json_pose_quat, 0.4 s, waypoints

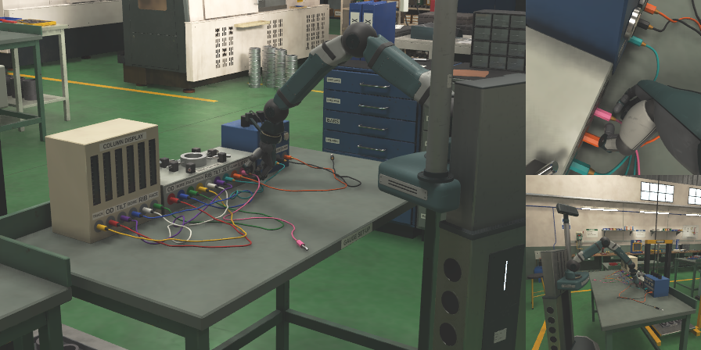R 628 289 30, 13 68 -72, 20 -73 -65, 14, tips 17 27 107, 17 67 108, 6 45 72. Base. Camera -1465 1602 767, 80 -52 -28, -55 -84 0
{"arm": {"position": [0.628, 0.289, 0.030], "rotation": [0.360, -0.925, -0.068, -0.099], "gripper": 0.014, "thumb": [0.017, 0.027, 0.107], "index": [0.017, 0.067, 0.108], "middle": [0.006, 0.045, 0.072]}, "base": [0.000, 0.000, 0.000]}

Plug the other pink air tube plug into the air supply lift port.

{"arm": {"position": [0.620, 0.273, 0.047], "gripper": 0.018, "thumb": [0.016, 0.023, 0.107], "index": [0.016, 0.070, 0.108], "middle": [0.007, 0.043, 0.075]}}
